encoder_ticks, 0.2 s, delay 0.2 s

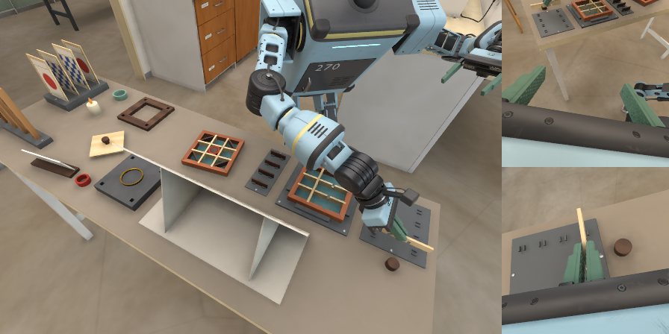R joints 118 24 -97 59 -69 35 -26, 756 -91 58, 48 57 -67, 76 -64 0, 5. L joints 9 66 46 134 -60 70 -44, 370 297 199, 36 -78 -52, -93 -32 -17, 110. Torso joints 338. Base. Camera 970 -506 623, -65 12 -75, 17 98 1
3390,2321,944,2721,1260,2448,1755,5,2151,2793,2568,3578,1360,2848,1550,110,338,0,0,2048

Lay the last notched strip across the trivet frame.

3559,2366,725,2927,1037,2329,2244,0,2154,2796,2571,3578,1362,2848,1552,110,336,0,0,2048
